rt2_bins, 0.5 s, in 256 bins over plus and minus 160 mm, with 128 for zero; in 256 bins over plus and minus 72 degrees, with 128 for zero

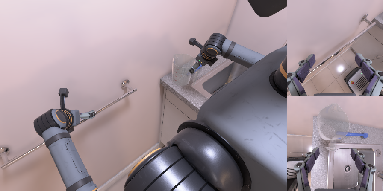R 463 -401 181, 41 -29 -86, 1 -95 32, 88. L 560 194 190, 52 -44 -73, -60 -80 5, 106. Camera 33 291 826, 52 -42 -75, -63 -77 -1

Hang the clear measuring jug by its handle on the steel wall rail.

0 136 123 102 152 121 127 109 128 128 128 128 128 128 0
